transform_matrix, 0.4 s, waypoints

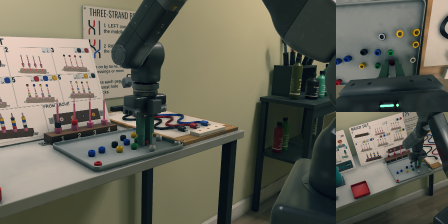R 550 -133 20, 0 0 -100, -27 -96 0, 16. Camera 96 579 272, 47 -86 -20, -88 -48 3
matrix: 0.963 -0.270 -0.003 0.550 -0.270 -0.963 0.000 -0.133 -0.003 0.000 -1.000 0.020; gripper: 0.016

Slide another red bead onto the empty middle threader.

matrix: 0.963 -0.270 0.000 0.554 -0.270 -0.963 0.000 -0.133 0.000 0.000 -1.000 0.036; gripper: 0.013
